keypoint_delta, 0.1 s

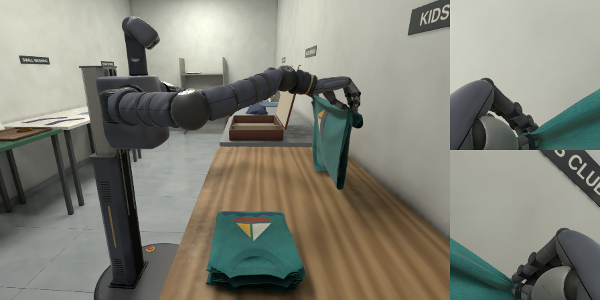R 376 110 771, 62 78 -6, 78 -62 -7, 0, tips 16 39 125, 21 52 126, 2 50 125, -12 47 122, -28 49 109. L 410 110 1186, 62 78 -5, -78 62 6, 0, tips 15 -37 125, 22 -51 126, 5 -53 126, -12 -47 122, -28 -49 109. Base. Camera 443, 0 29 96, 100 2 0

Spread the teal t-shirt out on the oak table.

R483515502496503500497503500t505538479i497476488m502489494r500500500l500500500 L484516501496502501496503501t505461479i496524488m500512493r500499500l500500500 B500500500
